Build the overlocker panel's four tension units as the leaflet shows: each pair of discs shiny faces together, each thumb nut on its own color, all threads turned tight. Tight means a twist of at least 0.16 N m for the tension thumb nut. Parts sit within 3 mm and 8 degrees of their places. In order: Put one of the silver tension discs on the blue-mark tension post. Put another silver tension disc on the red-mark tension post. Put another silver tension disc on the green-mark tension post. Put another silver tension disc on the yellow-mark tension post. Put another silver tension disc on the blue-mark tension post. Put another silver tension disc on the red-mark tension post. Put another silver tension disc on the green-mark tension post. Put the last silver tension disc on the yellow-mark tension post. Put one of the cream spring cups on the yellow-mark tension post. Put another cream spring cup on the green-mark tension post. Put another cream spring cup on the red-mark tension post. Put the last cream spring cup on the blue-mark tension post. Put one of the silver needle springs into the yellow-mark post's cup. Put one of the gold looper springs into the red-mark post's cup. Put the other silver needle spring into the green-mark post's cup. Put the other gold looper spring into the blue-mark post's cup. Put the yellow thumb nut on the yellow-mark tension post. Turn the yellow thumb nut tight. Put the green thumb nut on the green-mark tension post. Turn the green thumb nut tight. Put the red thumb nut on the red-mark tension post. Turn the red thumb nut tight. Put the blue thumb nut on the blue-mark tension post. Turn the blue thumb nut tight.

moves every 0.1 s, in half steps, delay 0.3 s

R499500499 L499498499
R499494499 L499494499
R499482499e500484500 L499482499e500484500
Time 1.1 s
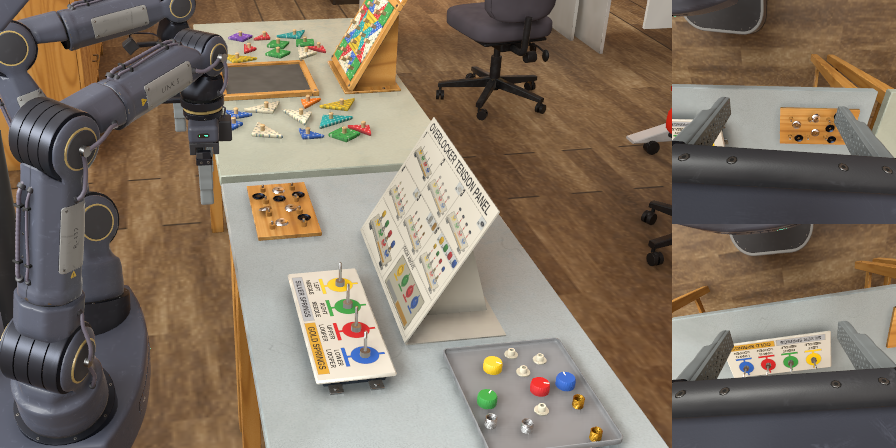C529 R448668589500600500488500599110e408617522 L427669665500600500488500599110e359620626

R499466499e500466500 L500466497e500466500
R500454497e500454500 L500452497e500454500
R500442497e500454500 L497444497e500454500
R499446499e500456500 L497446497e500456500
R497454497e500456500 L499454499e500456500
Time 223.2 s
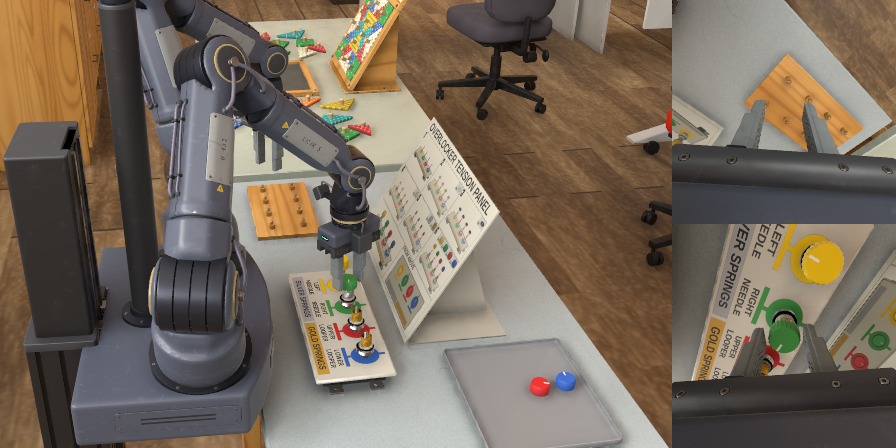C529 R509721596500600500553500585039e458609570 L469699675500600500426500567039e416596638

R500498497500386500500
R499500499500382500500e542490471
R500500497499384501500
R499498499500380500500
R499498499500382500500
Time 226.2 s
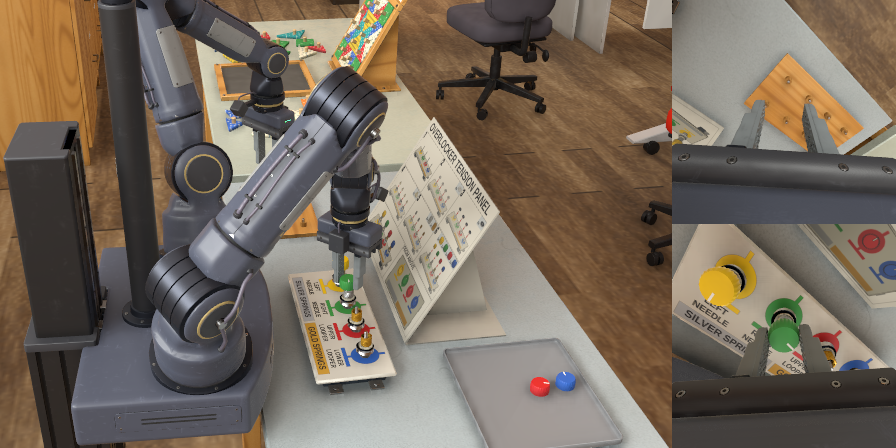C529 R509721597500600500583500444031e505612537 L469699675500600500426500567039e416596638

R499498499501546499500
R499498499501592499500
R499498499500616500500e460478525
R499498499500618500500
R499498499500620500500
R499498499500618500500
R499498499500616500500
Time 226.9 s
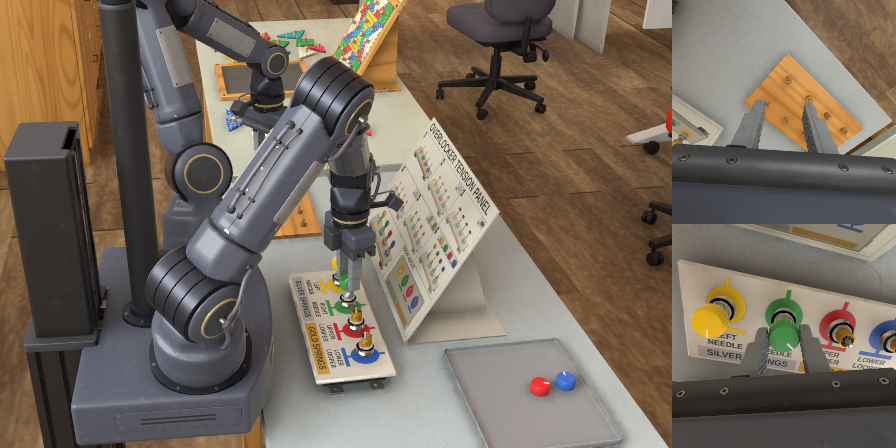C529 R509722597500600500515500401031e498608542 L469699675500600500426500567039e416596638

R499498499500616500500
R499498499500616500500e456490530
R499498499499616499500
R499498499499614499500
R499498499500618500500
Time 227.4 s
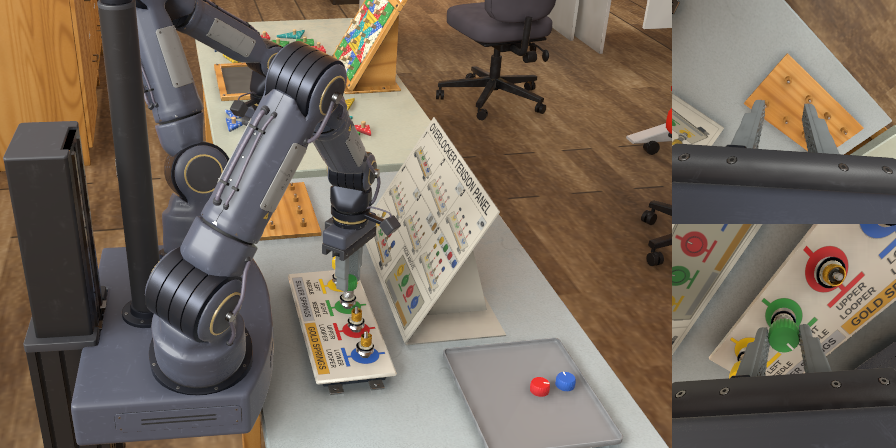C529 R509722597499600500422500437031e488605548 L469699675500600500426500567039e416596638

R499498499500616500500
R499498499500618500500
R499498499500616500500
R499498499500618500500e453504535
R499498499500618500500
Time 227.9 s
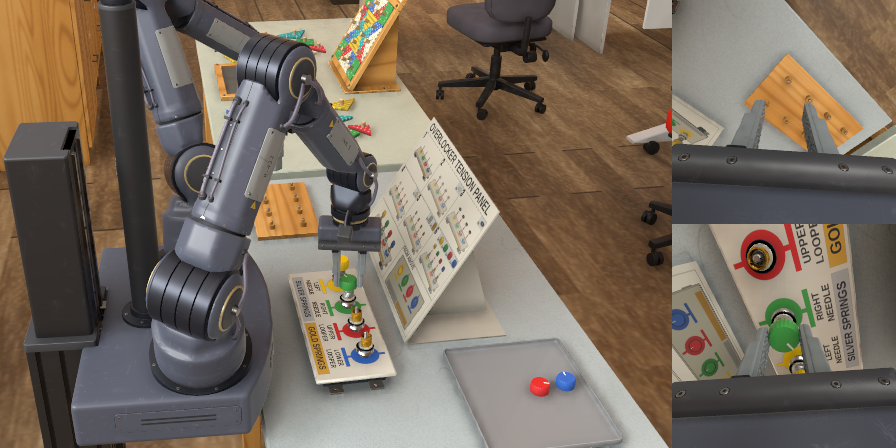C529 R509722597500600500403500524031e478604555 L469699675500600500426500567039e416596638

R499498499500618500500
R499498499500616500500
R499498499500618500500
R499498499500618500500
R499498499500616500500e453520535
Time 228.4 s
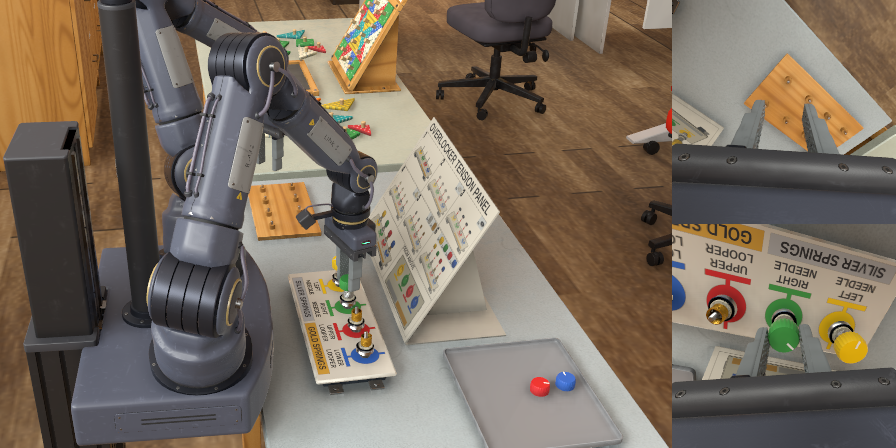C529 R509722597500600500472500596031e467606564 L469699675500600500426500567039e416596638

R499498499500616500500
R499498499500616500500
R499498499500614500500
R499498499500616500500
R499498499500616500500e457534537
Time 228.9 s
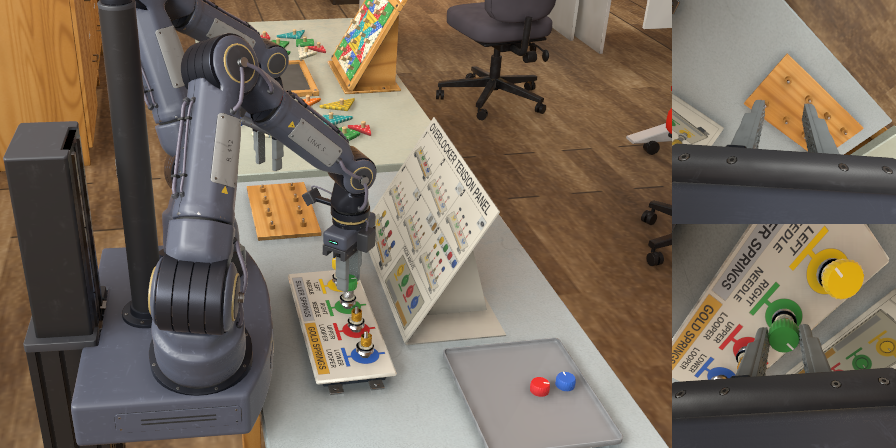C529 R509722597500600500568500573031e456611572 L468699675500600500426500567039e416596638

R499498499500618500500
R499498499500620500500
R499498499500610500510
R499498499500570500508
R499498499500530500500
